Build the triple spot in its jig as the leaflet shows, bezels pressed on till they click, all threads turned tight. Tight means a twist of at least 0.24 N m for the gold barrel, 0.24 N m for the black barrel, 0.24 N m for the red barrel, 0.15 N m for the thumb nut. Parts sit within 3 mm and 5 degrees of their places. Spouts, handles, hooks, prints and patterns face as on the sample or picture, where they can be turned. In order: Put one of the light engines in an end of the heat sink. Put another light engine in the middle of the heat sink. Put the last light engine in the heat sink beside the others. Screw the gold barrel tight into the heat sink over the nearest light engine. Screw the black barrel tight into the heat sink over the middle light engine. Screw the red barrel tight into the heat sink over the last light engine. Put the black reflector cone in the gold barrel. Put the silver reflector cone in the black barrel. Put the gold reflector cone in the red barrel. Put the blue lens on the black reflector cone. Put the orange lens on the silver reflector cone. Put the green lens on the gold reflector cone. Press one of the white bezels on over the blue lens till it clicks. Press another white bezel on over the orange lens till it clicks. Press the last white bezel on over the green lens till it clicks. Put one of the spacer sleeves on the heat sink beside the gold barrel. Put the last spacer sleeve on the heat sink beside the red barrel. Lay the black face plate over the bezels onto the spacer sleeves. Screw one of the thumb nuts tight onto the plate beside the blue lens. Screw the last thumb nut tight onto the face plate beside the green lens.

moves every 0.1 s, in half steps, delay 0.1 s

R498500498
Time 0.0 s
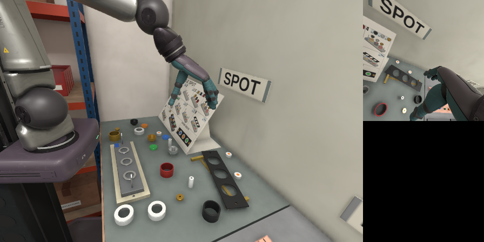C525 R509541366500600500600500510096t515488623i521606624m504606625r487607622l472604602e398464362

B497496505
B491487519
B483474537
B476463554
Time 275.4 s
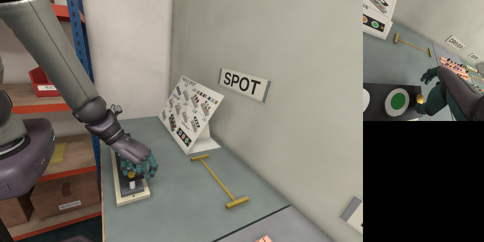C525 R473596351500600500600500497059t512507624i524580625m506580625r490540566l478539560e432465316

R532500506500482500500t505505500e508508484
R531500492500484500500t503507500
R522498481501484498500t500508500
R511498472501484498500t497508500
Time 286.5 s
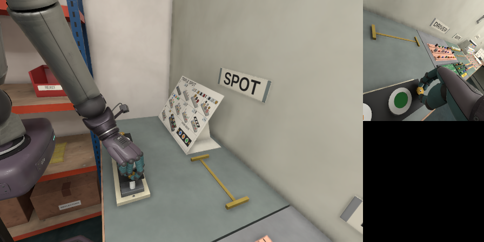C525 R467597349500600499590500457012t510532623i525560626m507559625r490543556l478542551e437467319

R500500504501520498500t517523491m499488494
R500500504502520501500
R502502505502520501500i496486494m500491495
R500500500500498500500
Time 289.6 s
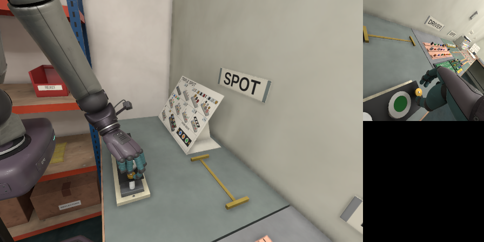C525 R468592349501600499590499456032t515524625i523570625m506570625r490541566l478539559e430463320

R513468505502454501500
R515472506502452501500
R519472507502452501500
R519472507500452500500
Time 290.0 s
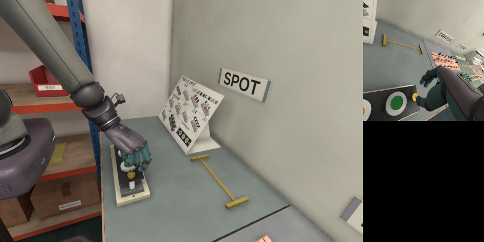C525 R470587350500600499598500482032t515524625i523570625m506570625r490541566l478539559e417458319

R521470508501452498500
R521468508501452498500
R520468510500454500500
R520468510500454500500
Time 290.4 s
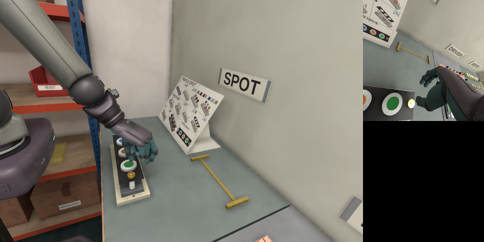C525 R474582352501600499599499510032t515524625i523570625m506570625r490541566l478539559e408455321

R522468510502452501500
R522468509502452501500
R522470509502452501500
R521470508500452500500
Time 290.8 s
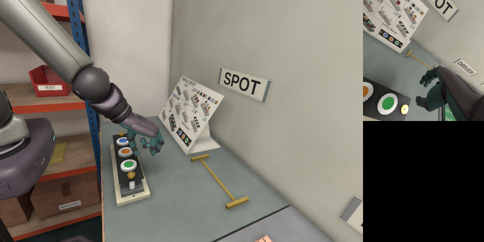C525 R478577354500600500593500538032t515524625i523570625m506570625r490541566l478539559e404455319

R521472508502454501500
R521472508502456501500e507506475
R516478508502466501500
hold
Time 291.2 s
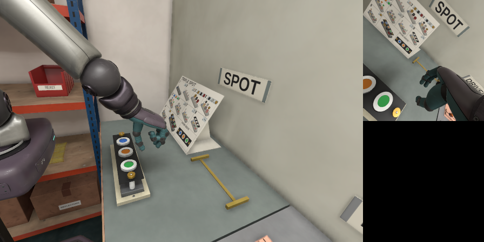C525 R481572355500600500580500560032t515524625i523570625m506570625r490541566l478539559e405456314

hold
hold
hold
R491508495500496500500t500498500i500501500m500501500
R480518490500492500500
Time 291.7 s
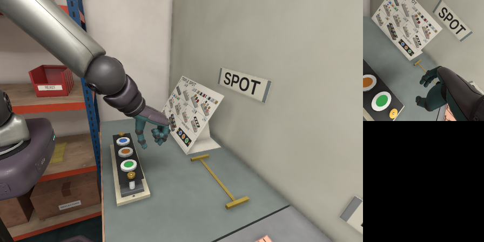C525 R482572355500600500577500563032t515523625i523570625m506570625r490541566l478539559e406456313

R465532485500486500500t500499500
R454542480501482498500
R445552477500478500500
R445556475500476500500
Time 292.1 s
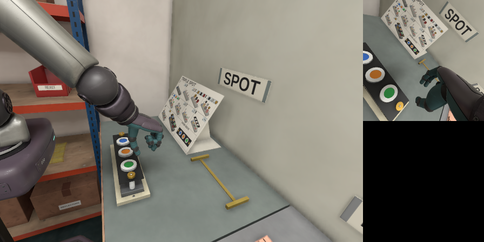C525 R475578353500600500571499570034t515522625i523571625m506571625r490541566l478539559e408460303

R450560479500476500500
R458564482500476500500
R472564489500478500500
R487560495500480500500
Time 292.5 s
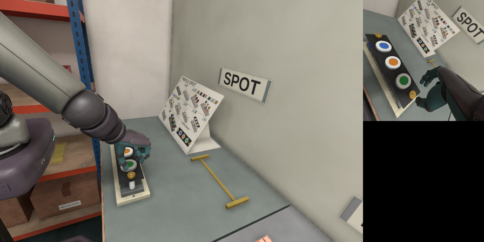C525 R467589349500600501560499580034t515522625i523571625m506571625r490541566l478539559e414468288

R496548499
R498534499
R498522499
R497514501
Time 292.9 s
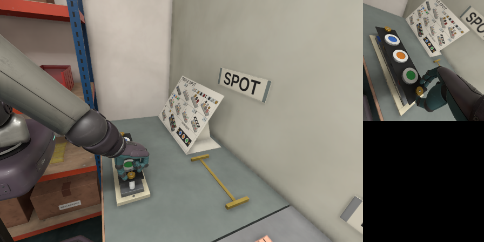C525 R467596349500600501556499583034t515522625i523571625m506571625r490541566l478539559e421475282

R499508502
R500504500
hold
hold
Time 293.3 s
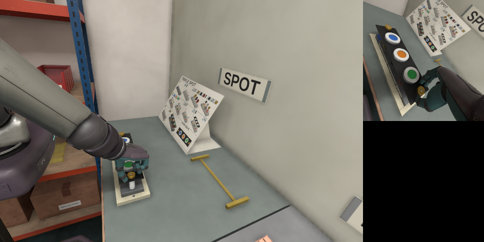C525 R467597349500600501556499583034t515522625i523571625m506571625r490541566l478539559e422476281

hold
Rt500506500i500496500m500495500
hold
Rt500506500i500496500m500495500
Rt500505500i500496500m500495500
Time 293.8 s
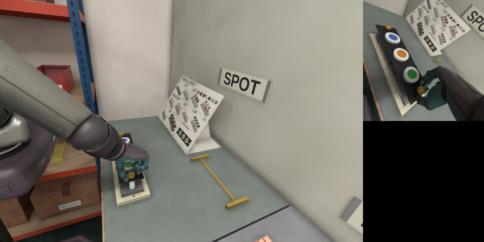C525 R467597349500600501556499583024t515528625i523567625m506566625r490541566l478539559e422476281

Rt500505500i500496500m500495500
Rt500500499i500496500m500495500
Rt500499499i500501500m500495500
Rt500506498i500498499m500498499
Rt501517496i499494498m500495497r500500498l501500499
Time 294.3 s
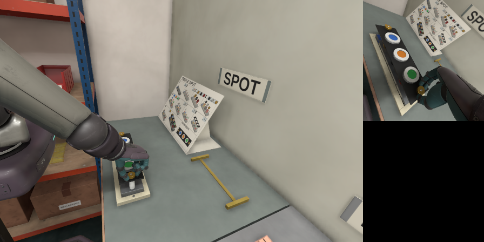C525 R467597349500600501556499583019t515529624i524564625m506561626r490541566l478539559e422476281

Rt502522494i499491498m500493496r500500497l501500497
Rt501517495i499493498m500494497r500500497
Rt502518495i499491498m499492497r500500497l501500497
Rt502518494r500500497
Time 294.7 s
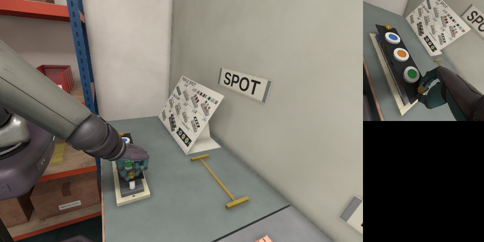C525 R467597349500600501556499583016t515532624i524564625m506561625r490540562l479539556e422476281

Ri498491497r500500497l500500498
Rt502519493m500492496r500500497l500500498
Ri498491497l500500498
Rt502520493r500501497l500501498
Ri499490497m500491496
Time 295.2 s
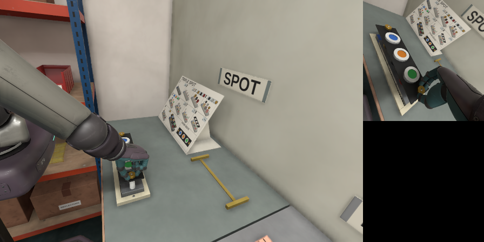C525 R467597349500600501556499583015t515532624i524564625m506561625r490540559l479540553e422476281

Rt502521493l500501499
Rr499501499l500501499
R497500501498506499500t502522492i498489497
R497500501498516499500m500490496r500501499l500501499
R497500501500526500500i498489496r500502499
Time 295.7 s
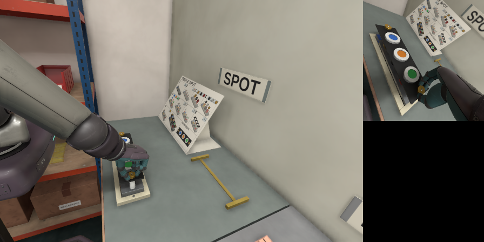C525 R467597349500600500557500582015t515532624i524563625m506561625r490542556l478541551e422476281

R500500500500532500500t504524491i497488496m500489495
R498500499500534500500m499489495
R500500500500534500500
R498500499500534500500i498488496e506514485
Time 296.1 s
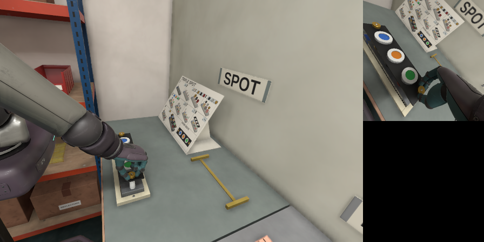C525 R467597349500600500571500570015t513532624i523563625m506561625r490543556l478542551e422477280

R500500500500534500500
R500500500500532500500t509524491
R500500500500524500500
R500498500500518500500
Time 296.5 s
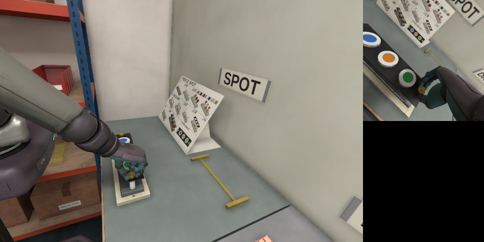C525 R467597349500600500583500555014t510533624i524562625m506561625r490543556l478542551e424479278

R500498500500512500500
R500500500498512499500t512525491m500488494
R498500499500512500500
R498500499500512500500
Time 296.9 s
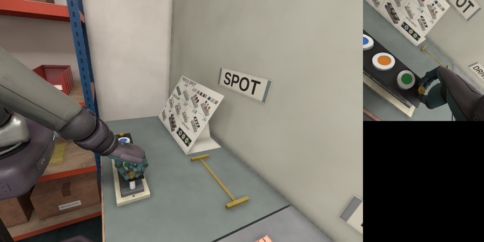C525 R467597349500600500587500549014t510532624i524561625m507561625r490543556l478542551e425480278

R498498499500514500500t514525490
R500498500500512500500
R500500500500496500500
Rt515525490m498487494
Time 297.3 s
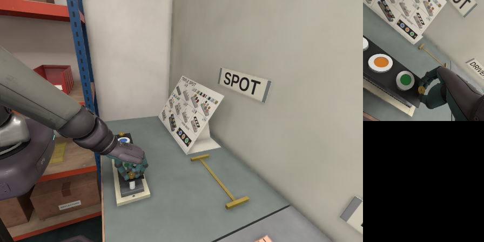C525 R467597349500600500590500543014t510533624i524561625m507562625r490543556l478542551e425480278

hold
Rt516525490
hold
Rt508513496i499494498m500494497
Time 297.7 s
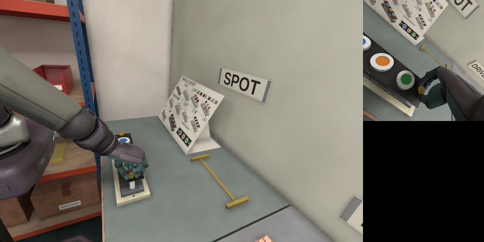C525 R467597349500600501588500547014t511532624i524562625m506561625r490543556l478542551e425480278

Rt499500500i500499500m501500500
Rt499498500i500502500m500502500
Rt500496500i500504500m500504500
Rt503492500i500508500m499508500r500499502l500499501
Rt504493500m500506500r500496504l501497503
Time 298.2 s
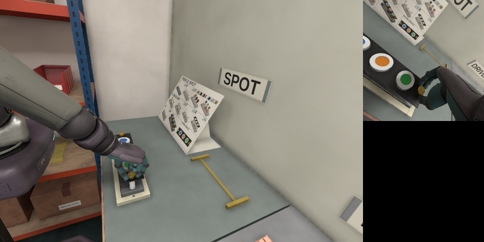C525 R467598349500600500588500547024t511527624i524566625m506566625r490543556l478542551e425480278

Rt504496500i500503500r500499505l500499504
Rr500499503l500499503
R498496499r500501504l501500505
R498492499
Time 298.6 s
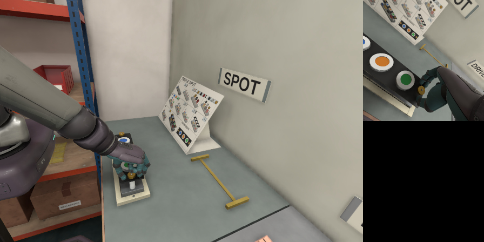C525 R467597349500600501588500547032t514523624i524570625m506570625r490541561l478539556e425480278

R502478501r500500503l501500504
R509460505500496500500r500500502l500500502
R524436511500490500500
R544416519500482500500r500499501
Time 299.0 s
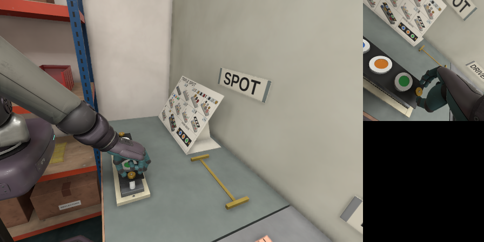C525 R468592350500600500588500548032t514523624i524570625m506570625r490541565l479539559e419471285

R556406526500478500500
R562404528500478500500r500499501
R555416525500480500500
R542434518500486500500
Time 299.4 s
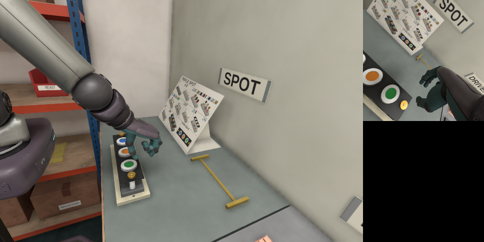C525 R478576354500600500581500559032t514523624i524570625m506570625r490540566l479539560e407457312

R526458510500490500500
hold
R504492501
hold
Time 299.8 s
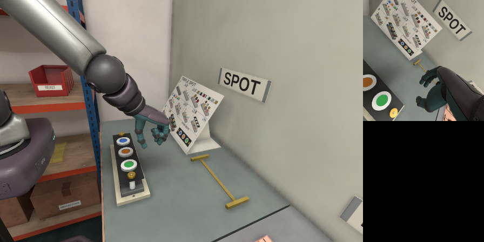C525 R482571355500600500578500562032t514523624i524570625m506570625r490540566l479539560e405455317

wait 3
R499500497
hold
R501502498
hold
hold
